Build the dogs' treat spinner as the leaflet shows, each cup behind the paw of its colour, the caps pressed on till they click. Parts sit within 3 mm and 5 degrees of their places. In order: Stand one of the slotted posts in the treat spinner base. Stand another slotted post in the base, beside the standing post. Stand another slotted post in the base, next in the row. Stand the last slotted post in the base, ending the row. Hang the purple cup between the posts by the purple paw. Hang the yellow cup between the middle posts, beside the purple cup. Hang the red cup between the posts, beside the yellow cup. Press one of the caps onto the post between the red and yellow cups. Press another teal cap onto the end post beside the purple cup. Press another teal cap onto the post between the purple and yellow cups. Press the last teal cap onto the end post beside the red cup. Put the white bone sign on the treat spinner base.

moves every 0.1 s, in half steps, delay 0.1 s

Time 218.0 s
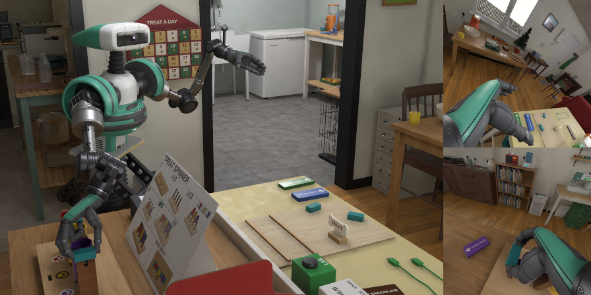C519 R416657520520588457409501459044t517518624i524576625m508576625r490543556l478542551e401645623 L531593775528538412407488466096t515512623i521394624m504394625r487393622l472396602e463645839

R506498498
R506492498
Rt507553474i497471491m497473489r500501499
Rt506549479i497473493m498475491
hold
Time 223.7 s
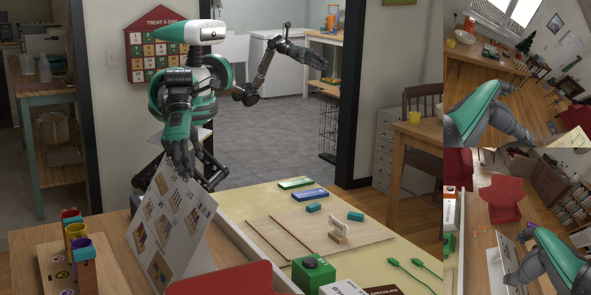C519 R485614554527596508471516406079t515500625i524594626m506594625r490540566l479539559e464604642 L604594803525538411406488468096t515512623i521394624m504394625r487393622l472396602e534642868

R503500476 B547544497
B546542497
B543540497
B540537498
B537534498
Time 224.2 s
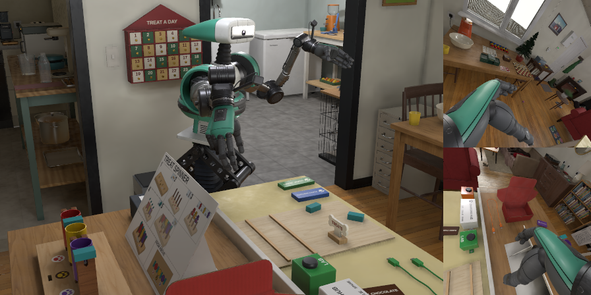C519 R512615565527596508470516406079t515500625i524594626m506594625r490540566l479539559e492604654 L634594813524538411406488469096t515512623i521394624m504394625r487393622l472396602e566642879

B534531498
B530527498
B525523498
B520519498
B516515499
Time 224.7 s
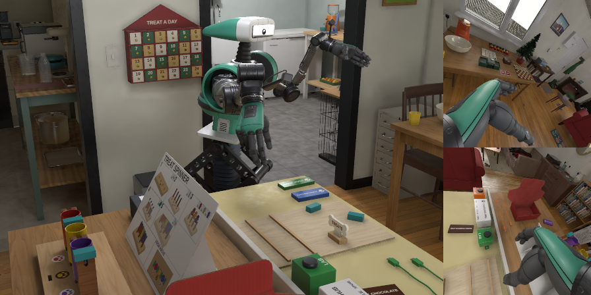C519 R531615573527596507469516406079t515500625i524594626m506594625r490540566l479539559e512604662 L654594820524538411405488470096t515512623i521394624m504394625r487393622l472396602e587642887

B511510499
B506505500
hold
hold
hold
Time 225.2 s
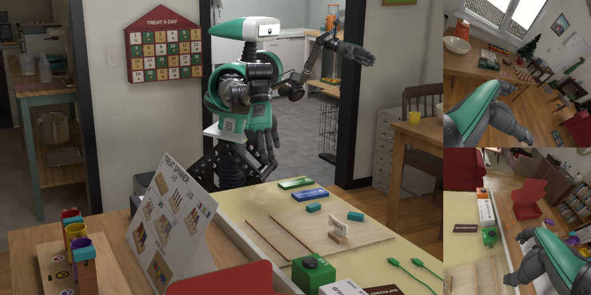C519 R535615575527596508469516406079t515500625i524594626m506594625r490540566l479539559e518604665 L659593821523538411405488470096t515512623i521394624m504394625r487393622l472396602e594642889

hold
hold
R515502490499490498500 L506502495
R527508501497478497500
R548518516499468496500
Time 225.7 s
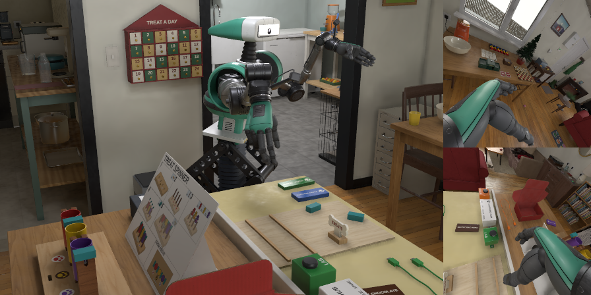C519 R536615576528596508473516405079t515500625i524594626m506594625r490540566l479539559e518605665 L658594821524538411405488470096t515512623i521394624m504394625r487393622l472396602e594642889

R567526532499462496500
R582536543499460496500
R587542552499460496500
R588548556499462496500
R587550557499462496500
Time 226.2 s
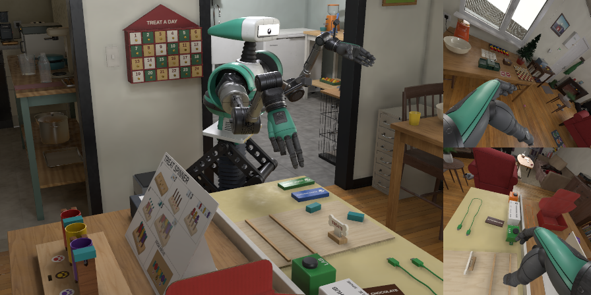C519 R554624588527595515506514401079t515500625i524594626m506594625r490540566l479539559e521623666 L658594821524538411405488470096t515512623i521394624m504394625r487393622l472396602e594643889

R587552554499464496500
R587552554499464496500
R587554554499466496500
R587558554499466496500
R585560553499466496500
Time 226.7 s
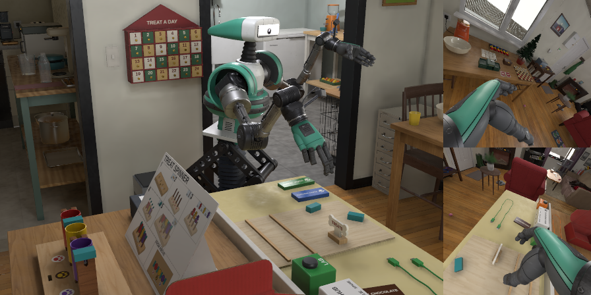C519 R575636605525595521537511408079t515500625i524594626m506594625r490540566l479539559e527640673 L658594821524538411405488470096t515512623i521394624m504394625r487393622l472396602e594643889

R581564551499466496500
R580566550499466496500
R580570550499464496500
R577576547499464496500
R572582543499464496500
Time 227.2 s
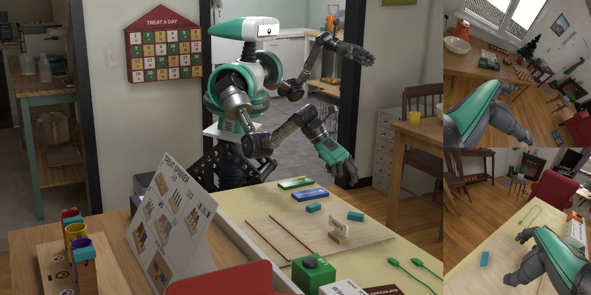C519 R595653620520594526564508423079t515500625i524594626m506594625r490540566l479539559e533650681 L658594821524538411405488470096t515512623i521394624m504394625r487393622l472396602e594643889

R564586540499464496500
R556588534498466494500
R545586525498468494500
R533580517499472496500
R522570507500478497500
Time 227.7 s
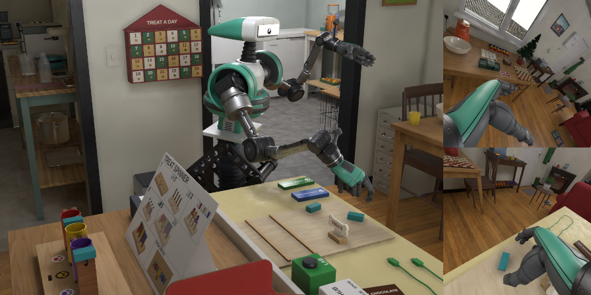C519 R608673630516594530584504446079t515500625i524594626m506594625r490540566l479539559e535656687 L658594821524538411405488470096t515512623i521394624m504394625r487393622l472396602e594643889

R514556501499482498500
R509534495499490498500
R505516493
hold
R503504492500500500500
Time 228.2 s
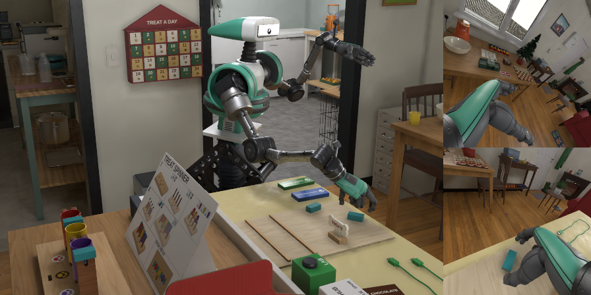C519 R610682631514594531589502455079t515500625i524594626m506594625r490540566l479539559e536657688 L658594821524538411405488470096t515512623i521394624m504394625r487393622l472396602e594643889

hold
R505506493t500501500i500498500m500497500
R506518495t500503500i500496500m500495500
R506528495500498500500
R508534493502498499500t500503500i500496500m500495500
R508534493t500503500i500496500m500495500
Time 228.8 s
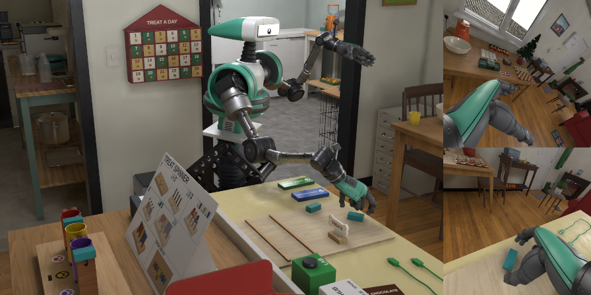C519 R610685632514594531589502455072t515503625i524590626m506589625r490540566l479539559e535657688 L658594821524538411405488470096t515512623i521394624m504394625r487393622l472396602e594643889

R509532495i500496500m500495500
R507528496t500503500i500496500m500495500e497526527
R506524495i500496500m500495500
R505520493499500498500t500503500i500496500m500495500
R505516493t500503500i500496500m500495500
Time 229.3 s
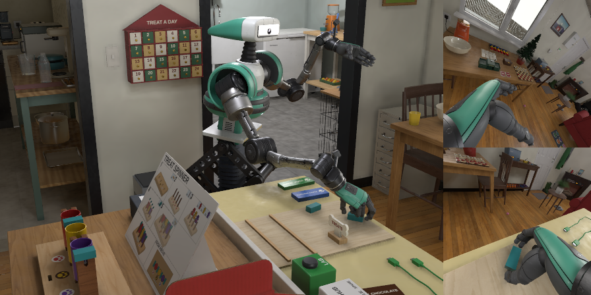C519 R611691632514594532589501455061t515506625i524584626m506581626r490540566l479539559e536658690 L658594821524538411405488470096t515512623i521394624m504394625r487393622l472396602e594643889

R505514493i500495500m500495500
R505510493t500503500i500495500m500495500
Rt500503500i500495500m500495500
Rt500504500i500495500m500495500
Rt500504500i500495500m500494500
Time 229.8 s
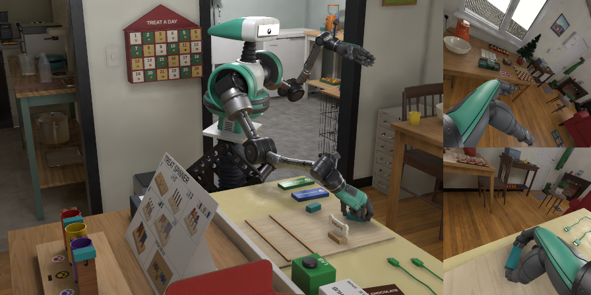C519 R611692632515594531589501455050t515510625i524577626m506574626r490540566l479539559e536659690 L658594821524538411405488470096t515512623i521394624m504394625r487393622l472396602e594643889

Rt500499500i500494500m500500499
Ri500494500
Rt501509499i500496499m500495498
R503504492t502529495i499489497m500486496r500500497l500501498
R503500492t504546487i498482494m499479493l501500497
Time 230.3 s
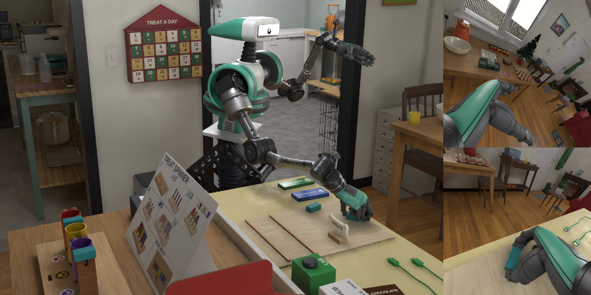C519 R611692632515594531589501455047t515510625i524572626m506572625r490540566l479539559e536659690 L658594821524538411405488470096t515512623i521394624m504394625r487393622l472396602e594643889

R505492493t504548484i497478493m499478491r500500497
R505484493t504548484i497476493m499476491r500500497l501501497
R505476493r500500497l501500498
R503472492r500500497l500500498
R503468492501502502500m498475490r500500497l500500498
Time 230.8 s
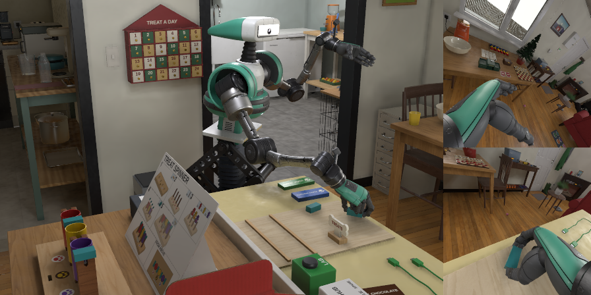C519 R611687633515594531589501455044t515513624i524572625m507572625r490540561l479540555e536658690 L658594821524538411405488470096t515512623i521394624m504394625r487393622l472396602e594643889

R495464488501512502500
R486460481500522503500r500501497l500501498
R469456471500530506500
R458448460500536506500
R445444452501538504500i498476492r499501499l500501499
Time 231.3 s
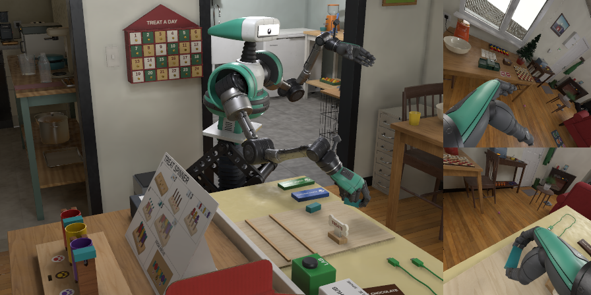C519 R606676629517594528581503441044t515513625i523572626m506571625r490541557l479540552e535659690 L658594821524538411405488470096t515512623i521394624m504394625r487393622l472396602e594643889

R437442446501538504500
R435442443500536506500
R432440440500536506500r500501499l500501499
R432442440500534506500
R431442441500534506500
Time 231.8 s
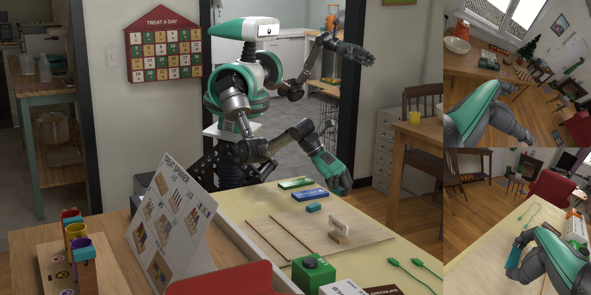C519 R589660616522595522557505418044t515512625i524572625m506571625r490542556l478542551e530657685 L658594821524538411405488470096t515512623i521394624m504394625r487393622l472396602e594643889

R432442440500534506500
R431442438500534506500
R431444438500534506500
R429444440500534506500
R431446438500534506500
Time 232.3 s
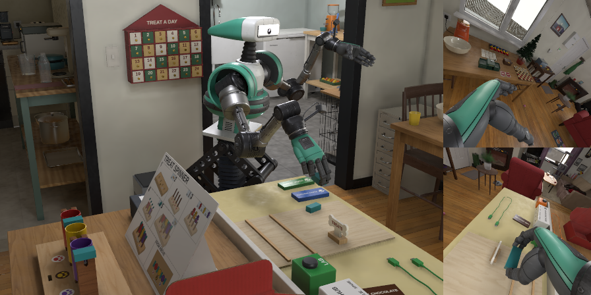C519 R571645602524596514529507405044t515512625i524572625m506571625r490542556l478542551e525648677 L658594821524538411405488470096t515512623i521394624m504394625r487393622l472396602e594643889

R431444438500534506500
R431444438500534506500
R429444437498536504500
R431444435498536504500
R434444436500536506500
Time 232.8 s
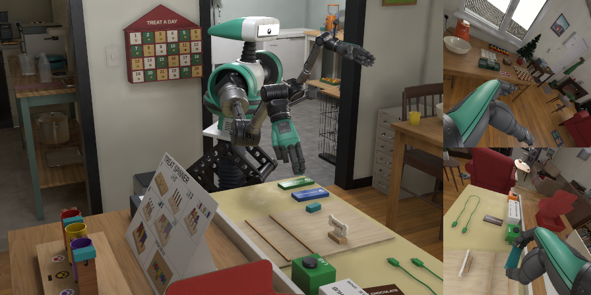C519 R552630588523597506498507400044t515512625i524572625m506571625r490542556l478542551e521635670 L658594821524538411405488470096t515512623i521394624m504394625r487393622l472396602e594643889

R439446439500534506500
R447452445498532504500
R458460452498528504500
R467468459500524503500
R484482469498514501500
